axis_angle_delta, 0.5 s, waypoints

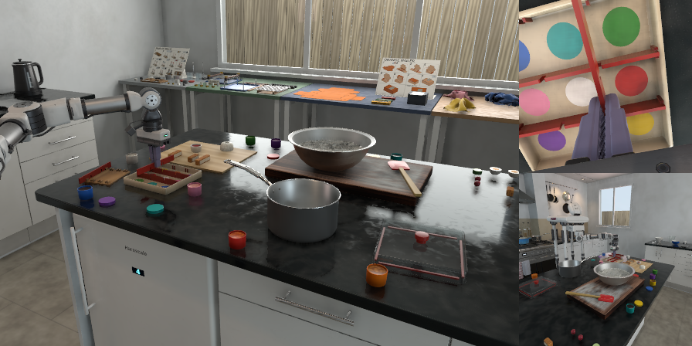R 836 29 58, 0 0 -100, 0 100 0, 3. Base. Camera -189 -990 557, 80 48 -36, 51 -86 0

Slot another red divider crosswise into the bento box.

position: 0.0 0.1 -1.4; rotation: 0.19 -0.98 0.02 1.6; gripper: 0.0
base: 0.0 0.0 0.0
